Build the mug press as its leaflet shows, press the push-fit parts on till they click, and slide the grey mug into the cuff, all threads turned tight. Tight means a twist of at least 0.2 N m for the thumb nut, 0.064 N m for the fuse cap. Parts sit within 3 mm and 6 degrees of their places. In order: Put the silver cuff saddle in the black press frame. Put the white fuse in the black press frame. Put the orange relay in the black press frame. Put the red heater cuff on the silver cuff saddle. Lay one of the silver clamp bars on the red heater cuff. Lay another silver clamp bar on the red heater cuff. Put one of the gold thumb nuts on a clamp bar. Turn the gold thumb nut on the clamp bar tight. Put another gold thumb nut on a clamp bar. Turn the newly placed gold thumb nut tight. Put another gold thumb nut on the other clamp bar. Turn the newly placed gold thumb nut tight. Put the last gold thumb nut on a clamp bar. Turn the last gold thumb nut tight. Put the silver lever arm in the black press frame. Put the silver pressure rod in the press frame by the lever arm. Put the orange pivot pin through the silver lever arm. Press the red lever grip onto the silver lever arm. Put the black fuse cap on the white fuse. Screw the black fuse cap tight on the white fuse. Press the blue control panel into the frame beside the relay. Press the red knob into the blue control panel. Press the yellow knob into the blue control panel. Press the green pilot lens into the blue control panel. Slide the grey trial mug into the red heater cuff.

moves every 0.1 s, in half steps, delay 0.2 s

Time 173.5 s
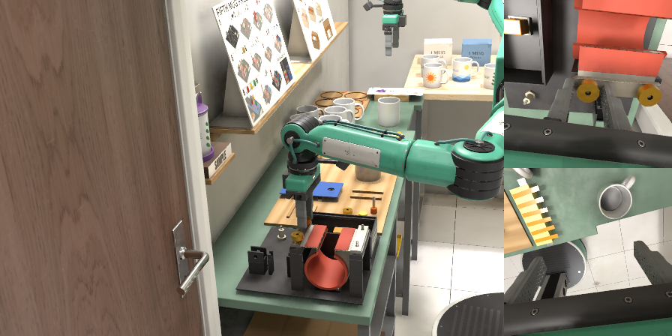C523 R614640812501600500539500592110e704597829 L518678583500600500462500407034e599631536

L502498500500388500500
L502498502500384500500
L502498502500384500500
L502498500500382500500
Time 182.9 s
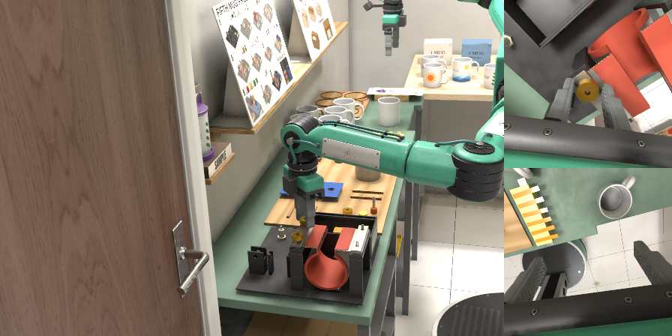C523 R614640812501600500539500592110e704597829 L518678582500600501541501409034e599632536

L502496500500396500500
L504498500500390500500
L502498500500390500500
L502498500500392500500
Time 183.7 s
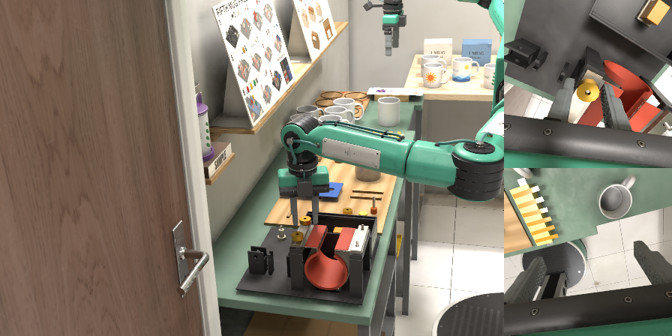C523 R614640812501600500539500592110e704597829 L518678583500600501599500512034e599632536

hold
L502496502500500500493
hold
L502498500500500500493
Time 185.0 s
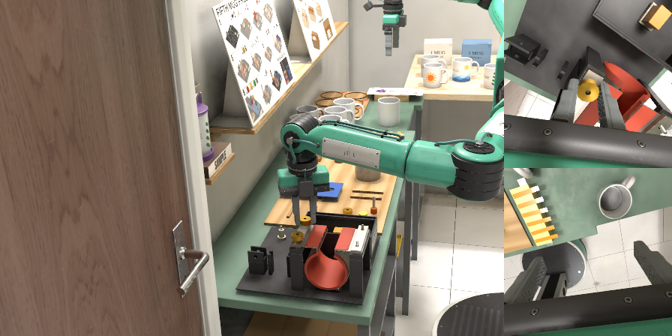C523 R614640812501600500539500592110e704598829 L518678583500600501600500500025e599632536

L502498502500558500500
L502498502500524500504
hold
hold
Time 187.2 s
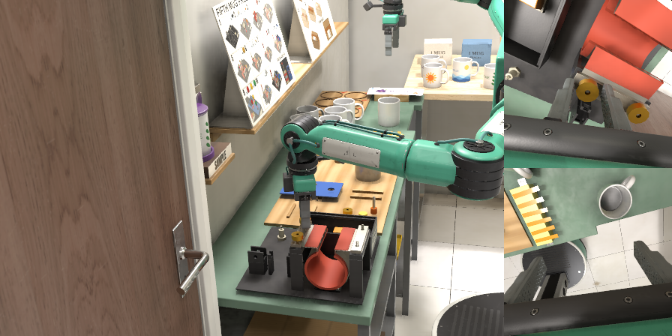C523 R614640812501600500539500592110e704598829 L518678582500600501504501400034e599631536

L502498500500392500500
L504498500500390500500
L504498500498390500500
L502498500498390500500
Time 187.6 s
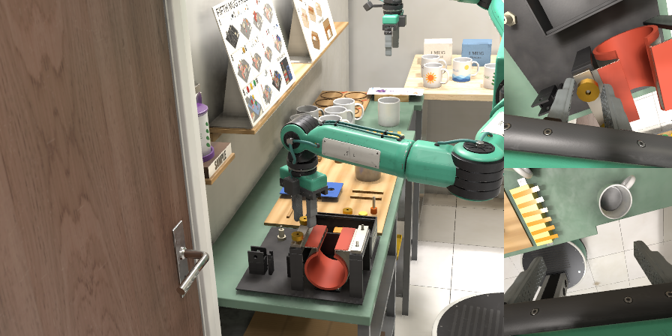C523 R614640812501600500539500592110e704598829 L518678583500600501570501428034e599631536

L500498502500398500500
L502498500500434500500e496496500
L502496500500474500500
hold
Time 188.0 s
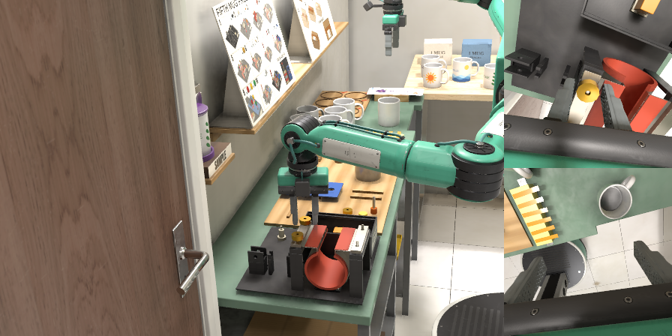C523 R614640812501600500539500592110e704598829 L518679583500600501600500494034e599632536

L502498500500500500493
hold
L502498500500500500493
hold
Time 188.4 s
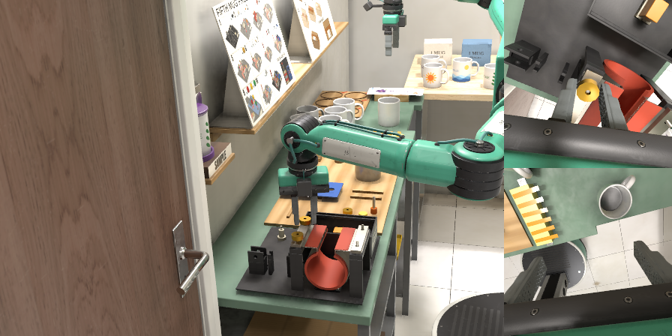C523 R614640812501600500539500592110e704597829 L518678583500600501600500499027e599631536

hold
L502498500500500500493
L502498500500500500504
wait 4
L502498500500538500500
L502498500500574500500
L502498502500592500500
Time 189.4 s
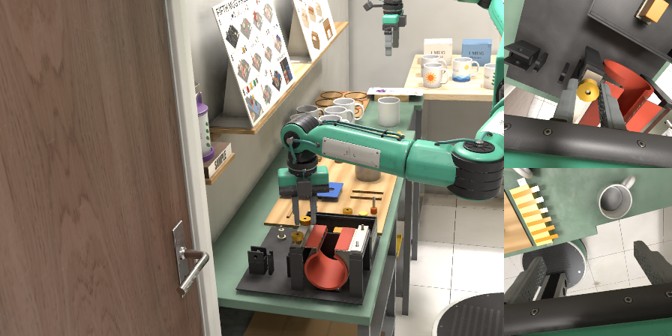C523 R614640812501600500539500592110e704597829 L518678583500600501600500497026e599631536

L502498502500592500504
L502498500500594500504
L502498500502588500500
L502498500500558500500
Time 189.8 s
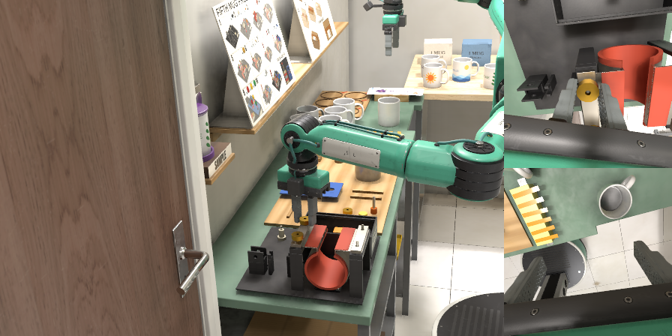C523 R614640812501600500539500592110e704597829 L518678583500600500578500438027e599631536

L502498500500522500500
L502498500500504500504
hold
hold
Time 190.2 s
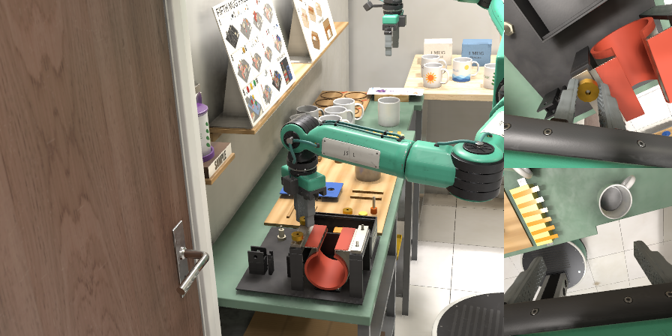C523 R614640812501600500539500592110e704597829 L518678583500600501553501415025e599632536

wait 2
L502498500500534500500
Re496500499 L502498500500570500500e498494502
L504498501500590500500
L504498501500592500504
L504498500500590500500
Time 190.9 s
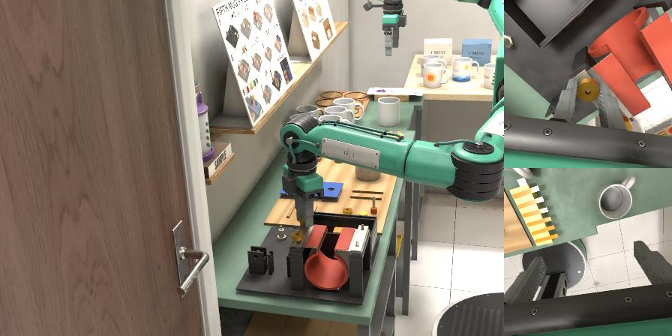C523 R614640812501600500539500592110e704597829 L518678583500600501533500405027e599631536

L502498500500582500510
L502498500500554500508
L502498500500514500500
L502498500500460500500
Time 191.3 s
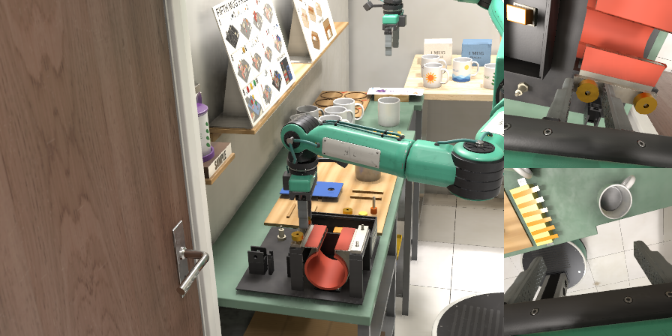C523 R614640812501600500539500592110e704597829 L518678582500600500470500404037e599631536

L502498500500416500500
L502498502500394500500
L502498502500390500500
L502496500500392500500e498496500
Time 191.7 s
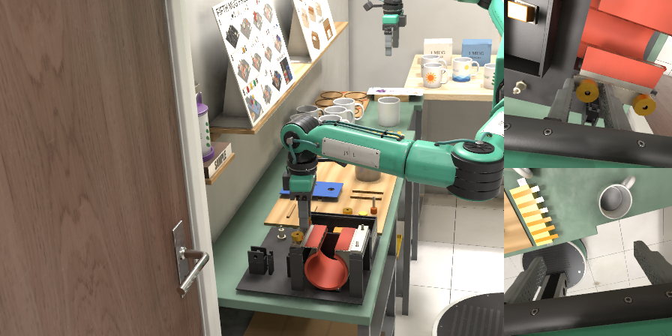C523 R614640812501600500539500592110e704597829 L518678582500600500490500401034e599631536

L502496500500390500500
L502498500498390500500
L502500500498398500500
L502498502500434500500
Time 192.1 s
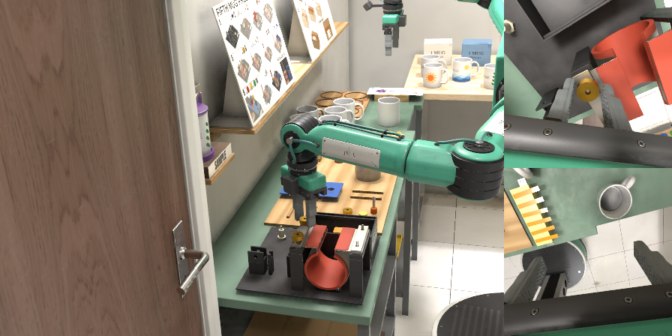C523 R614640812501600500539500592110e704597829 L518678583500600501563501422034e599631536

hold
L502498500500496500500
L502498500500500500493
hold
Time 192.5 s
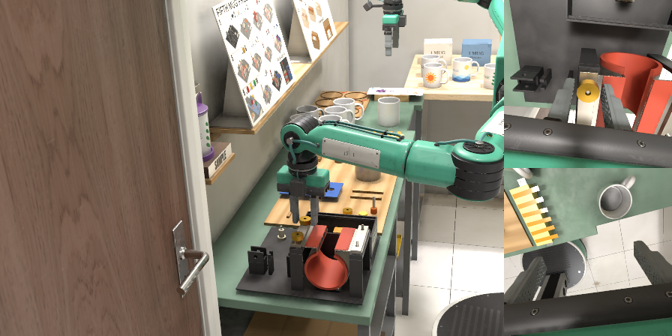C523 R614640812501600500539500592110e704597829 L518678583500600501592500462034e599631536

L502498500500500500493
L502498500500500502493
hold
hold
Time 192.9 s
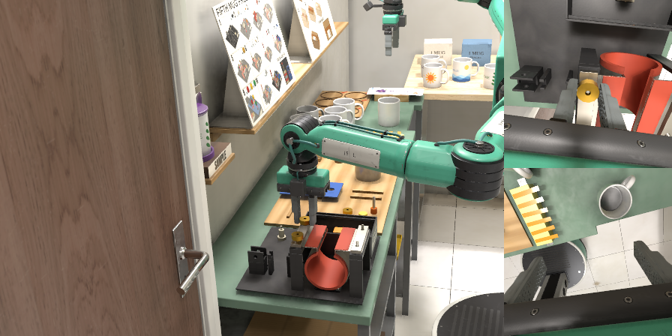C523 R614640812501600500539500592110e704597829 L518678583500600501592500462026e599631536

L502498500500500500493
L502498500500500500504
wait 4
L502498500500540500500
L502498500500578500500
L502498500500598500504
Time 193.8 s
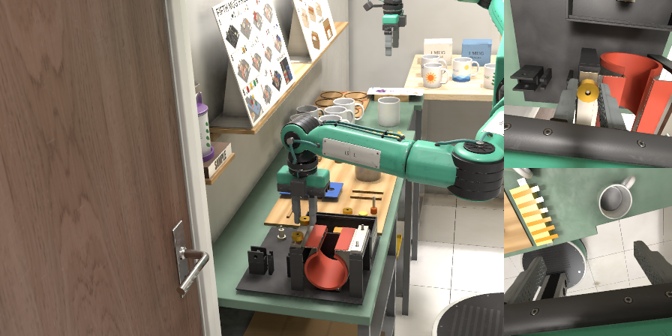C523 R614640812501600500539500592110e704597829 L518678583500600501592501460026e599631536

L502498500500600500500
Re496500499 L502496500500598500500e496494502
L502496500500592500504
L504496500500560500500
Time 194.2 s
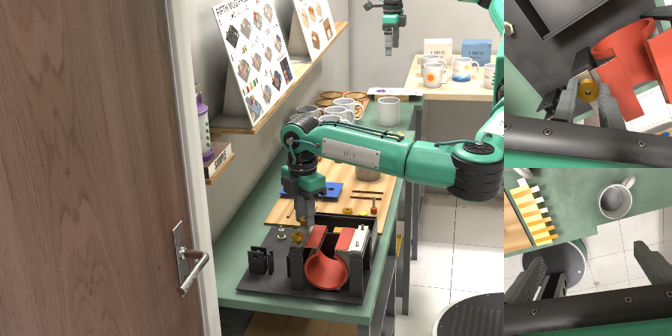C523 R614640812501600500539500592110e704597829 L518678582500600501546501411026e599632536

L504498501500526500504
hold
hold
hold
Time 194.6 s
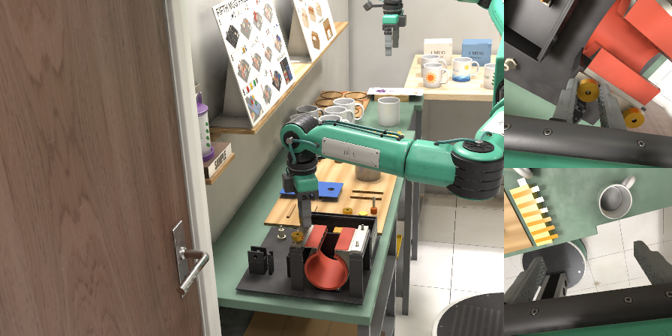C523 R614640812501600500539500592110e704597829 L518678583500600501513501401027e599631536

hold
L502498500500500500513
hold
hold
hold
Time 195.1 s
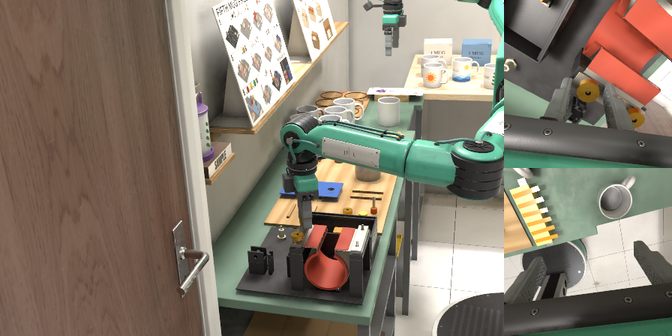C523 R614640812501600500539500592110e704597829 L518678583500600501513501401039e599631536

L502492500
L502482500
L504474503500498500500
L507468509500496500500
L515470526500486500504
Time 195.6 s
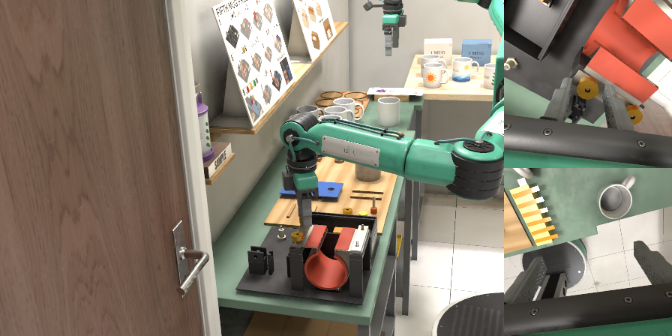C523 R614640812501600500539500592110e704597829 L518676582500600501513501401039e599631536

L524480547500472502500
L532494561500458500500
L532502563500448500500
L529506557500440500500
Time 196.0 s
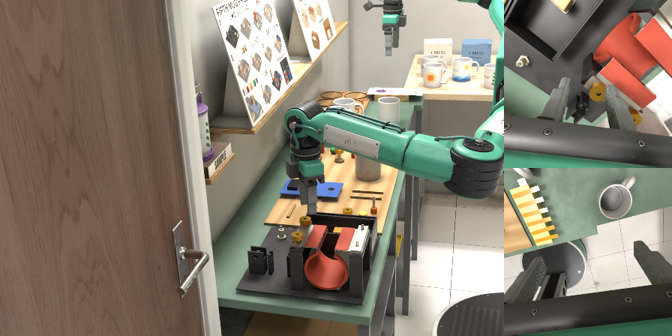C523 R614640812501600500539500592110e704597829 L522672589499600501527501404043e598630537

L526510551500438500500
L526510545500436500500
Re496502500 L523508543500436500500e485496510
L524508545500436500500
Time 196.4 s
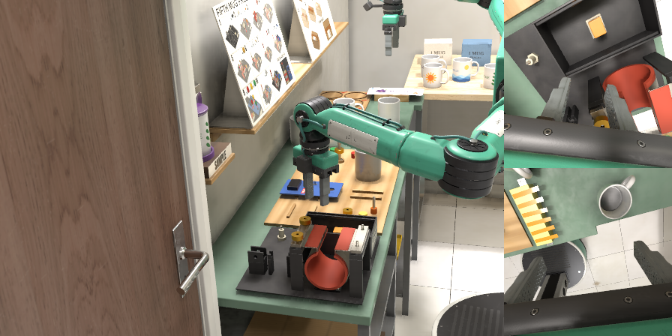C523 R614640812501600500539500592110e704597829 L527674601500600500564501423043e596631538

L524508547500436500500
L526510545500436500500
L523510543500436500500
L524512545500436500500
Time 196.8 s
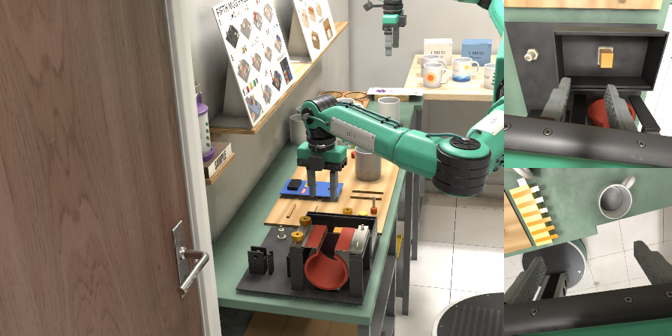C523 R614640812501600500539500592110e704597829 L532676610500600500592500460043e594631540

L524512547500438500500
L529520553502438500500
L532534561502440500500e472502522
L539552570500442500500
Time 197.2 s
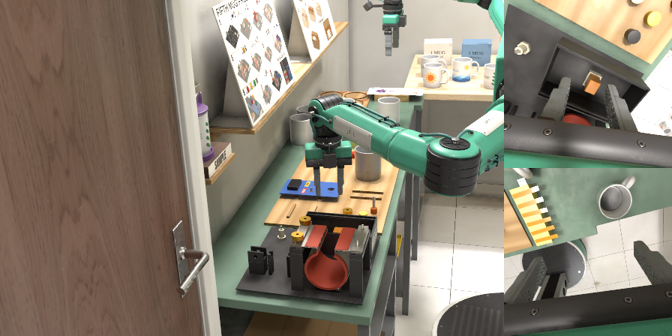C523 R614640812501600500539500592110e704597829 L537679620500600500600500504043e590632543

L542562581500444500500
L545570585500446500500
L544570583500448500500
L537560570500456502500
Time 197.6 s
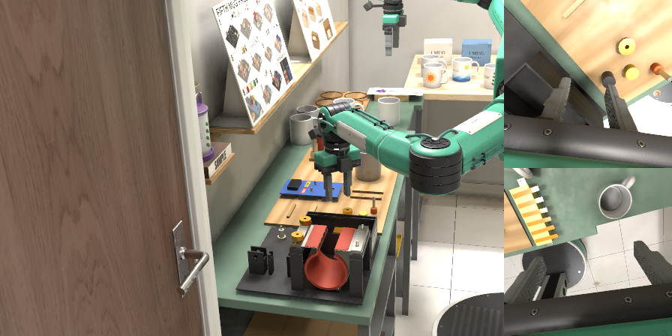C523 R614640812501600500539500592110e704598829 L545690635500600500590500544043e583633549

L526542549502470502500
L515522526502482500500
L507506509
L502500502
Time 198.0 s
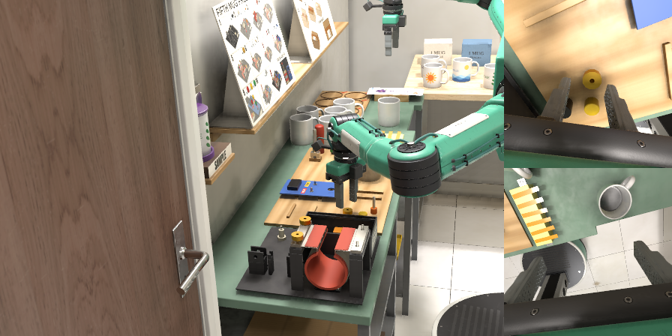C523 R614640813501600500539500592110e704598829 L551701648499600500575501567043e576639558

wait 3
L502498498
L501498496
hold
L500498498
